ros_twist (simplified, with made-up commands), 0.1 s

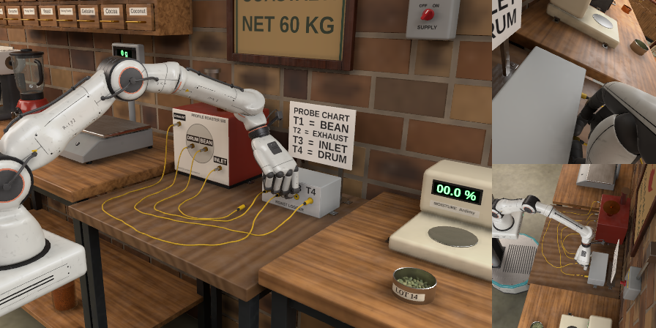R 757 -291 46, 16 14 -98, -26 -95 -18, 0, tips 20 53 154, 26 82 157, 9 64 89, -15 61 79, -31 59 72. Camera -431 -994 580, 78 55 -30, 57 -82 0

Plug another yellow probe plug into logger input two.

twist: {linear: {x: -0.042, y: 0.020, z: 0.074}, angular: {x: 0.00, y: 0.00, z: 0.00}}
gripper: {position: 0.003}
thumb: {thumb_x: 0.000, thumb_y: 0.000, thumb_z: 0.000}
index: {index_x: 0.000, index_y: 0.000, index_z: 0.000}
middle: {middle_x: 0.000, middle_y: 0.000, middle_z: 0.000}
ring: {ring_x: 0.000, ring_y: 0.000, ring_z: 0.000}
little: {little_x: 0.000, little_y: 0.000, little_z: 0.000}
